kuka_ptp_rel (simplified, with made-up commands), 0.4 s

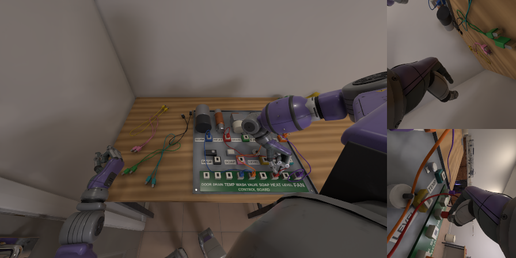R joints 81 76 -117 100 87 -104 135, 121 -433 898, -65 34 -68, -52 -85 7, 0, tips 13 43 123, 16 58 126, 6 44 66, -10 41 58. L joints -2 24 -17 117 8 -1 -79, 457 138 999, 98 21 4, -21 98 -5, 12, tips 15 -27 124, 15 -66 125, 6 -43 74, -10 -40 66. Torso joints 518. Base. Head -28 50. Camera 96 -35 1410, 57 -30 -76, -47 -88 0

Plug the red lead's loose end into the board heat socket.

R: PTP_REL {A1 0.65, A2 1.17, A3 0.31, A4 1.15, A5 -0.23, A6 -0.97, A7 0.00}
R: SET_thumb({thumb_x 0.5, thumb_y -2.3, thumb_z 0.3})
R: SET_index({index_x 0.5, index_y 2.0, index_z 0.3})
R: SET_middle({middle_x 0.1, middle_y 0.7, middle_z -1.2})
R: SET_ring({ring_x 0.0, ring_y 1.6, ring_z -0.6})
